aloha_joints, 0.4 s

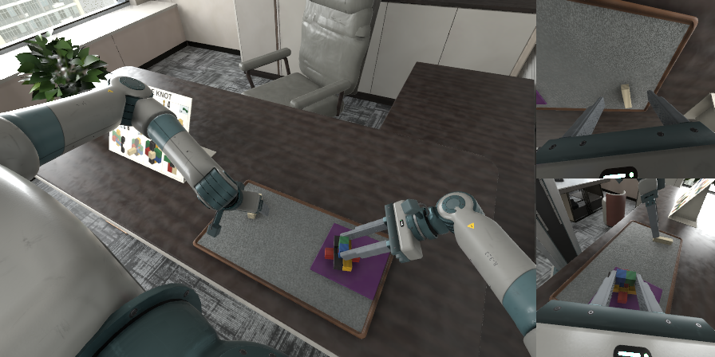R joints 45 50 -62 90 -65 74 -88, 509 -196 90, -29 73 -62, 93 37 0, 43. L joints 73 24 -112 126 -144 95 -54, 505 101 70, 48 14 -87, -27 96 0, 100. Torso joints 779. Base. Camera 98 -269 746, 57 40 -72, 51 -86 -8
[1.282, 0.412, -1.953, 2.196, -2.515, 1.654, -0.936, 0.78, 0.785, 0.875, -1.076, 1.575, -1.137, 1.296, -1.542, 0.33, 0.779, 0.000, 0.000, 0.000]

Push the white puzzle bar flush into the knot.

[1.250, 0.415, -1.979, 2.146, -2.565, 1.610, -0.946, 0.34, 0.785, 0.874, -1.076, 1.573, -1.136, 1.298, -1.543, 0.30, 0.779, 0.000, 0.000, 0.000]
